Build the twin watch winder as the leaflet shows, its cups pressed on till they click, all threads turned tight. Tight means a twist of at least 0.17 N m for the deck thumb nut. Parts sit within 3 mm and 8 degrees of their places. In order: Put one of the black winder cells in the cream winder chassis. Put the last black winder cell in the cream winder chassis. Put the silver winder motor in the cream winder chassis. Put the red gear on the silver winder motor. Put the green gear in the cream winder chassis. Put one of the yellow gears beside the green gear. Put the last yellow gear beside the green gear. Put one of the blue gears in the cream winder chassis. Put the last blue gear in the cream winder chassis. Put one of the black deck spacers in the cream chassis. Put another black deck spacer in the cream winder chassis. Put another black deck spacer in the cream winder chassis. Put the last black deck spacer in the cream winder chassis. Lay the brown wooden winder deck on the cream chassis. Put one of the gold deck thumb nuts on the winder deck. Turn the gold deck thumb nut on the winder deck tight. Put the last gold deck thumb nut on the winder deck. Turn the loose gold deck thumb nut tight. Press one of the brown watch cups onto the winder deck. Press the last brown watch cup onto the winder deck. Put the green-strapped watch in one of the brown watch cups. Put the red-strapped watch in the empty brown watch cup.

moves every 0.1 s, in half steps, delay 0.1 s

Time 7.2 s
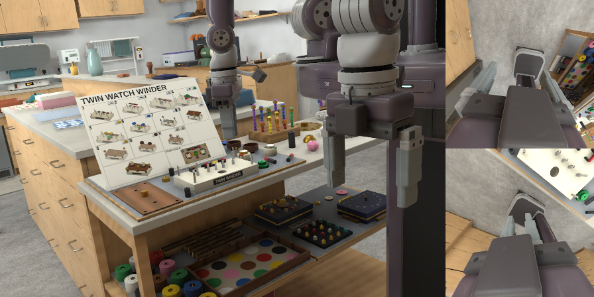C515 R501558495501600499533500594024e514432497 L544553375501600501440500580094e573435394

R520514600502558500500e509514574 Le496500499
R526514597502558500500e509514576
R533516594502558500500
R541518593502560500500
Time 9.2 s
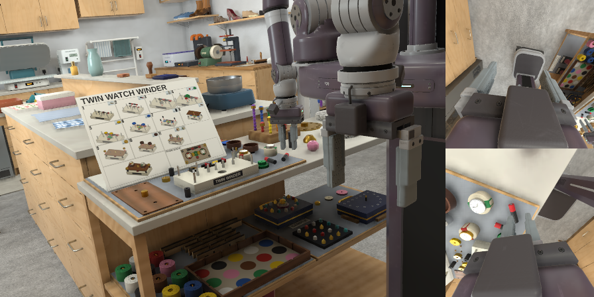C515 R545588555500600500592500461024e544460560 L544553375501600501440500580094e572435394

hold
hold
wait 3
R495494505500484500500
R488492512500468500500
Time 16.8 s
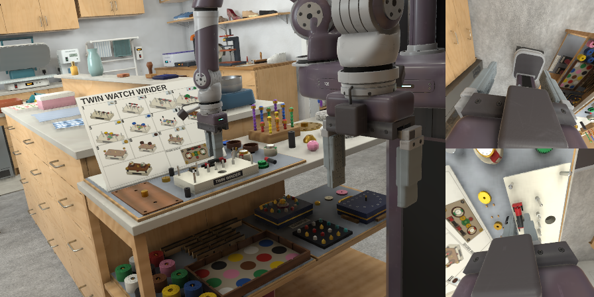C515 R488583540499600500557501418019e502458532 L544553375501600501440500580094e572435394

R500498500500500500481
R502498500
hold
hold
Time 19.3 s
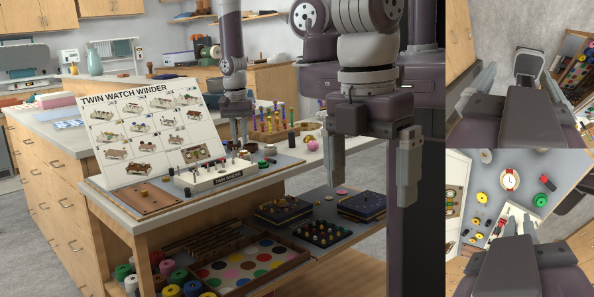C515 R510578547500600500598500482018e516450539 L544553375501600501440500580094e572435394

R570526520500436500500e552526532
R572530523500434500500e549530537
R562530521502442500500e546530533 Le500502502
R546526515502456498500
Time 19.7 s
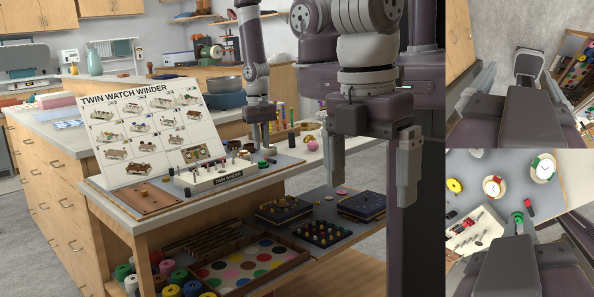C515 R525584551499600499595501531018e526456548 L544553375501600501440500580094e572435394

R527518508500472498500
R512508502500488500500
hold
hold
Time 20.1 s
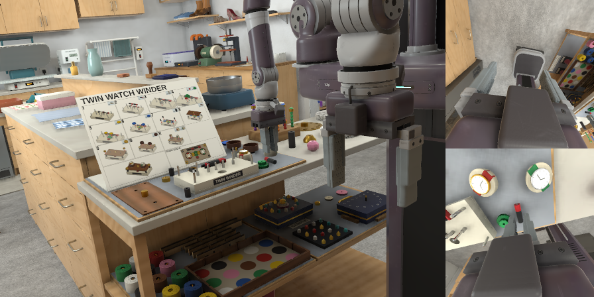C515 R530588552499600499588501547018e531460552 L544553375501600501440500580094e572435394

hold
hold
R498506500500498498500
R498514500
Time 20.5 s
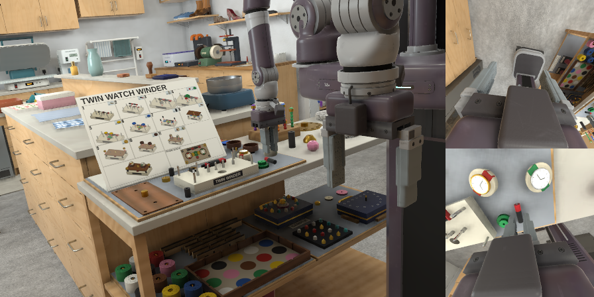C515 R530588552500600500588500547018e530461552 L544553375501600501440500580094e572435394

R498520500
R500522500
R502522500
R502520498
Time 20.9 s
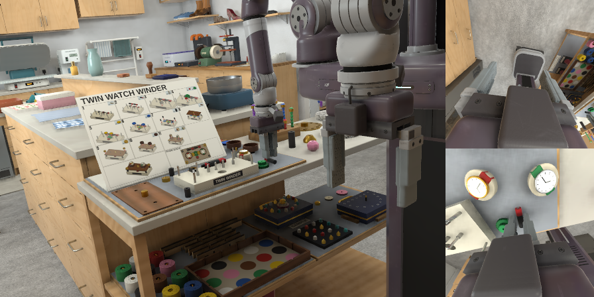C515 R529593552501600499588500548018e529464553 L544553375501600501440500580094e572435394

R502512500
R502506498
hold
hold
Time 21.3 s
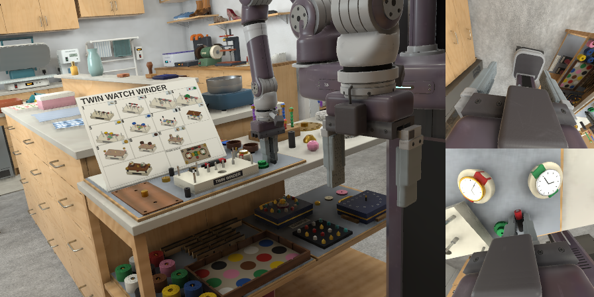C515 R529596552500600499588500548018e529468554 L544553375501600501440500580094e572435394

R500500500502500500482
hold
hold
R502498498
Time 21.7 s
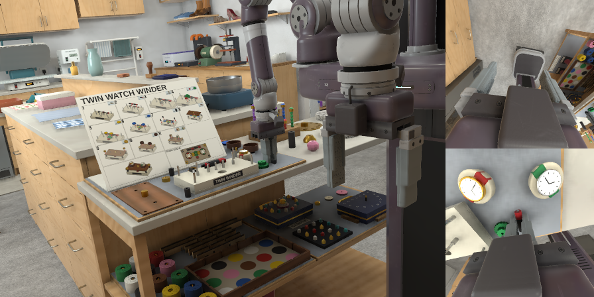C515 R529596552500600500588499548012e528468554 L544553375501600501440500580094e572435394

hold
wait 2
R502486500
R500472500500502500500
R493456495500516500500
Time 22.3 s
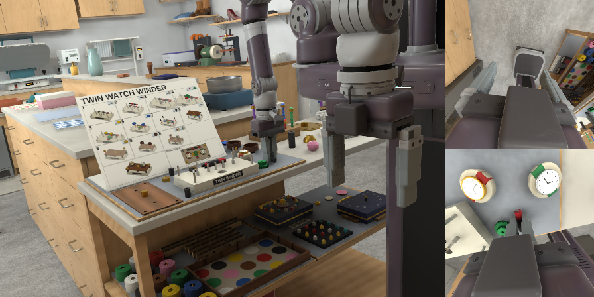C515 R529593552500600500588499547012e529465553 L544553375501600501440500580094e572435394

R481442489500532502500
R456438480500548502500e471440461 Le500500500
R432442470498562500500e445444460 Le502500500
R412454465498568500500e430458455 Le504500501
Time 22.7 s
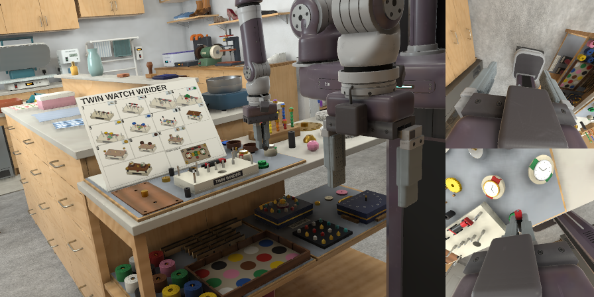C515 R522582549500600501598500521012e526456547 L544553375501600501440500580094e572435394

R404468462498568502500e440474443
R401480461498566502500e453490435
R397484461500566502500e461500432
R396492463500568500500e460510440 Le496496497
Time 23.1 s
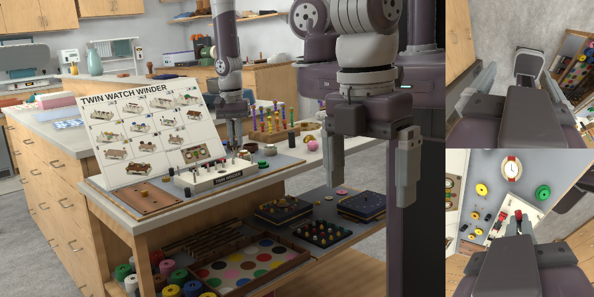C515 R501576541501600500595499470012e512450536 L544553375501600500440500580094e573436395

R401506459500566502500
R412518463500560502500
R428526469500552502500
R452530481500540502500
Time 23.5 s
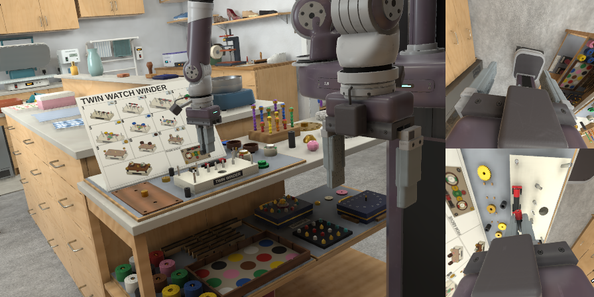C515 R481578534501600500571500430012e502453525 L544553375501600501440500580094e573435394

R475530488500530502500
R491518495499516504500
hold
hold
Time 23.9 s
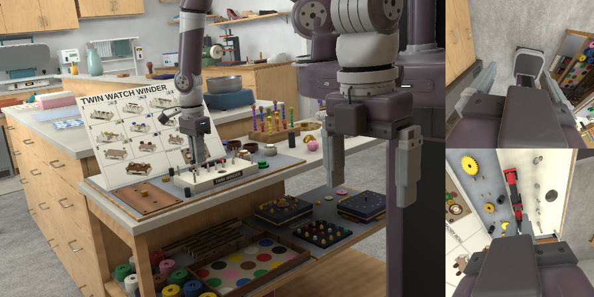C515 R476584531500600500558500418012e497460523 L544553375501600501440500580094e573435394

hold
R502500502500502500500
R502504502
R502508500
R502512500
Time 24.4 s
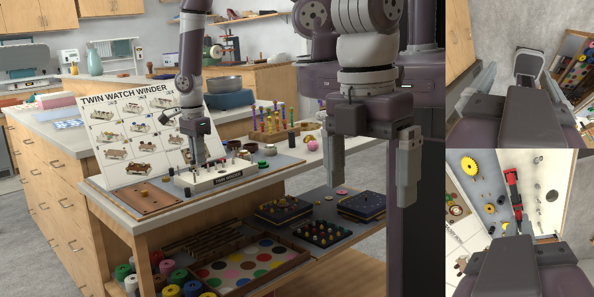C515 R476585532500600500557500418012e497461523 L544553375501600501440500580094e573435394

R502514500
R502512500
R502508500
R502506500
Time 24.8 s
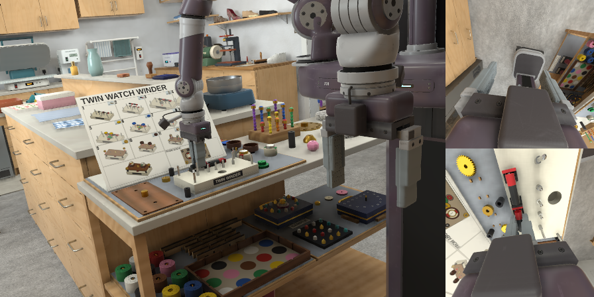C515 R476587532500600500557500418012e496463524 L544553375501600501440500580094e573435394

hold
hold
hold
R504502499500500500510
R504502499500500500507
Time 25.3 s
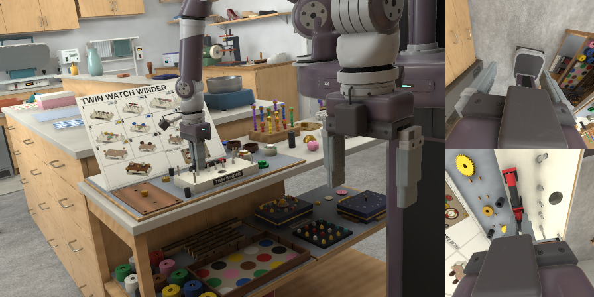C515 R475588532500600500557500418012e496464524 L544553375501600501440500580094e573435394

R504502499
hold
R502492500
R504474499
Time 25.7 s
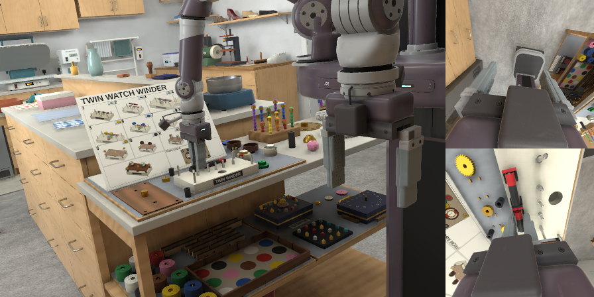C515 R476588532500600500557500418019e496464524 L544553375501600501440500580094e573435394

R502468498500500500481
hold
R502494500
hold
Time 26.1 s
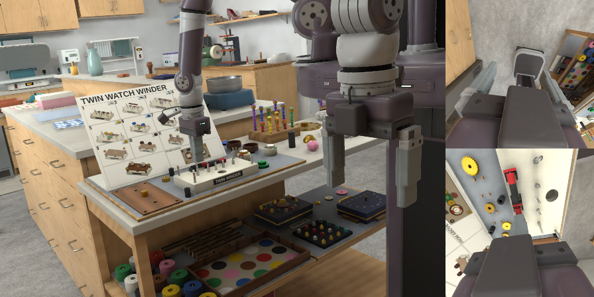C515 R476584532500600500557500418000e497460523 L544553375501600501440500580094e573435394

R502502500
R502508498
R502510498
R502510500
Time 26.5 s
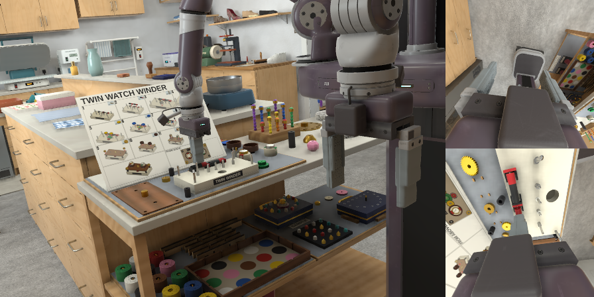C515 R475585532500600500557500418000e497461523 L544553375501600501440500580094e573435394

R502510500
R504512501
R502512500
R502508500
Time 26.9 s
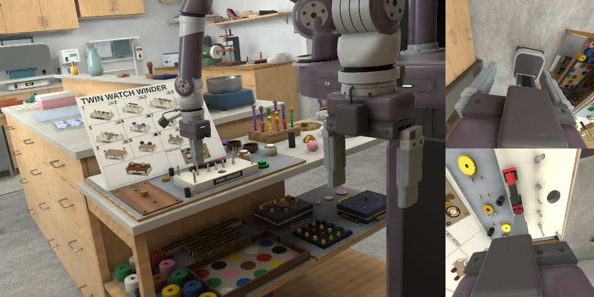C515 R476586532500600500557500418000e496462523 L544553375501600501440500580094e573435394

hold
hold
R502496500
R504484503
R514470518500498500500
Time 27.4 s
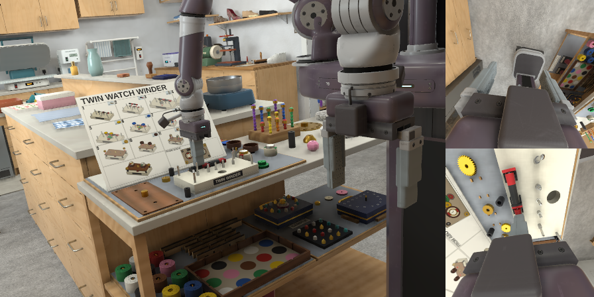C515 R475585532500600500557500418000e497461523 L544553375501600501440500580094e573436394

R529466539500496500518
R543476563500496500500
R553490582500496500500
R557500591500494500500
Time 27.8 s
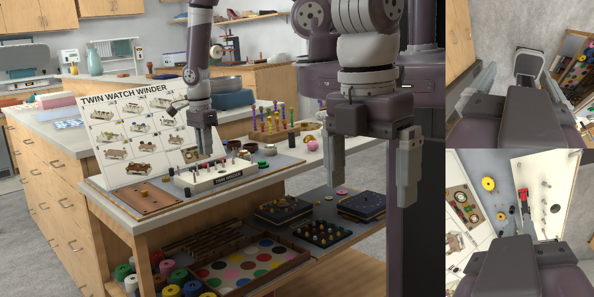C515 R484580545500600500559500420018e504457533 L544553375501600501440500580094e573435394

R559504593502494500500
R557506591502494498500
R558510589502494498500
R555512583502494500500
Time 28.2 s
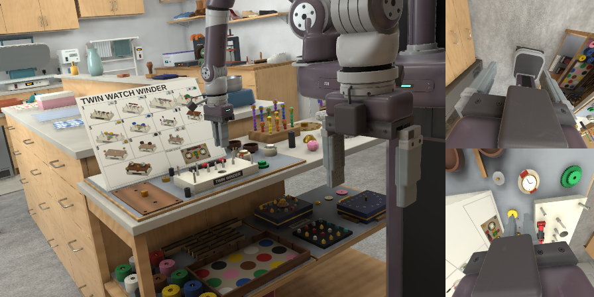C515 R496582565500600500563500422018e513459547 L544553375501600501440500580094e573435394

R548512570
R535512554502498498500
R523512536502498498500
R514508518
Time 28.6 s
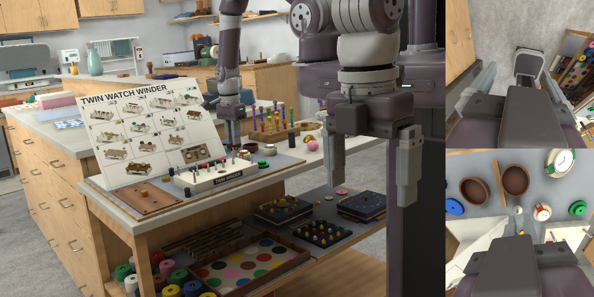C515 R503585576500600500565500424018e519462554 L544553375501600501440500580094e573435394

R505500507500498500500
hold
hold
hold
hold
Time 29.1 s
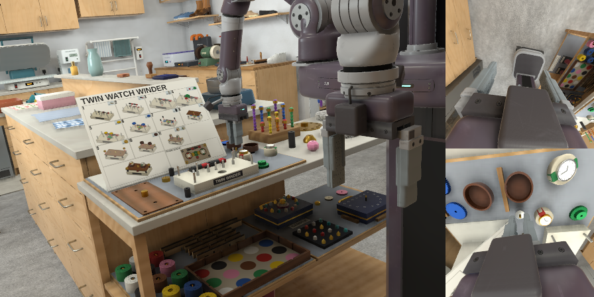C515 R504585578500600500566500424018e520464555 L544553375501600501440500580094e573435394

R500500498
hold
hold
hold
R502506498
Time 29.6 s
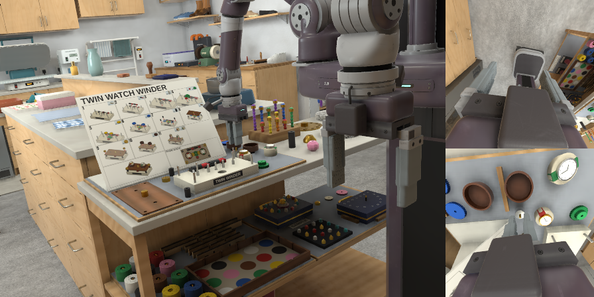C515 R504586578500600500566500425018e520464555 L544553375501600501440500580094e573435394

R503514496
R502514498
R502512500
R502514498
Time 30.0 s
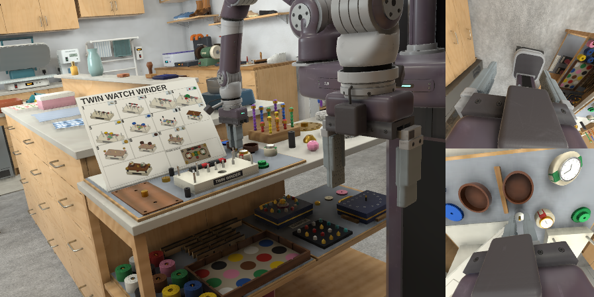C515 R504589578500600500566500425018e519467556 L544553375501600501440500580094e573435394

R502514498
R500508500502500500500
R500504500
hold
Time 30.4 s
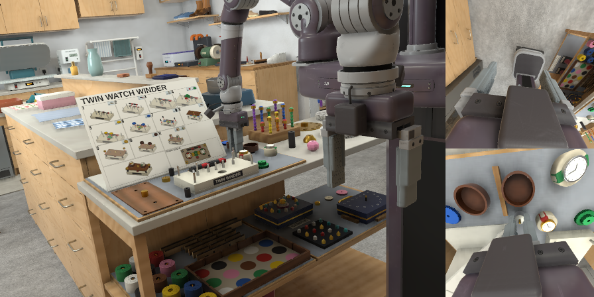C515 R504591577500600500565500424018e519468556 L544553375501600501440500580094e573435394

R502500498
R502500498500500500482
hold
hold
hold
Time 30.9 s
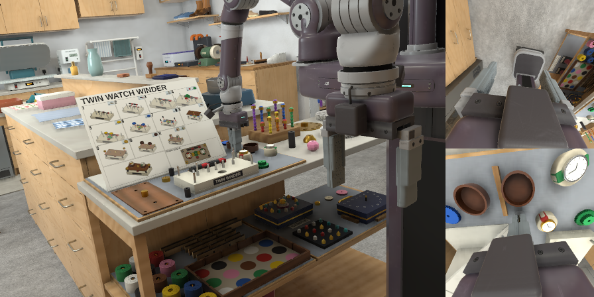C515 R504591577500600500565500424003e519469556 L544553375501600501440500580094e573435394

hold
hold
R502488500
R502474498
R499454490500494500500
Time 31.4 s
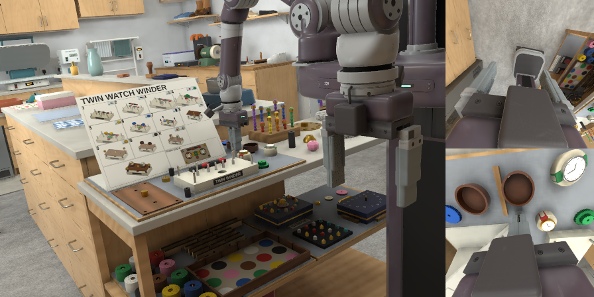C515 R504589577500600500565500424003e519466556 L544553375501600501440500580094e573435394

R497440479500488500500
R494436457500484500500
R489442438498482500500
R485452423498482500500
